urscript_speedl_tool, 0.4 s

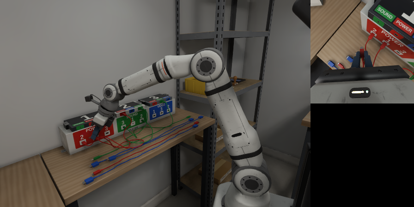R -283 374 722, -50 87 5, 9 0 100, 12. Camera 481, -1 31 95, 100 5 0

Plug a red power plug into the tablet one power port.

speedl(in_tool([0.014, 0.062, -0.065, -0.52, 0.01, 0.89]), a=5)
rq_move(255)
